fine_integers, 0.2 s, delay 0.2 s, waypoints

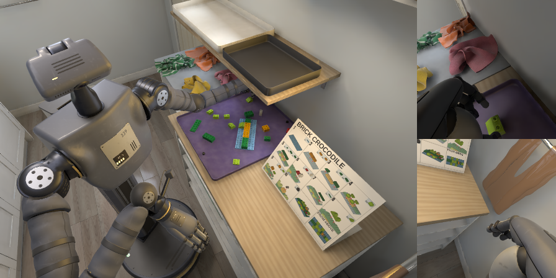R 419 -75 204, 0 0 -100, 99 15 0, 96, tips 15 -12 123, 21 106 124, 4 106 125, -13 107 122, -28 104 102. L 207 838 62, 16 25 -96, 83 -56 0, 26, tips 15 -18 124, 15 -75 125, 7 -43 74, -10 -40 66, -21 -39 60. Base. Camera 676 -266 976, -40 54 -74, 85 53 -7
41939,-7493,20421,20486,23784,-44,9600,1495,-1205,12306,2111,10565,12424,395,10633,12532,-1254,10668,12163,-2816,10436,10223,20746,83773,6184,-26246,-13925,-3934,2631,1500,-1796,12409,1523,-7539,12526,659,-4315,7448,-984,-3989,6635,-2114,-3874,5976,0,0,0

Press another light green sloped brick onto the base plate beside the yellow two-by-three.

41975,-7546,20429,20487,23775,-32,9600,1492,-1200,12307,2112,10562,12425,393,10631,12533,-1256,10666,12164,-2816,10434,10224,20757,83788,4061,-26255,-13919,-3942,2629,1497,-1762,12409,1487,-7602,12524,661,-4316,7459,-990,-4087,6556,-2088,-3868,5983,10,4,-8
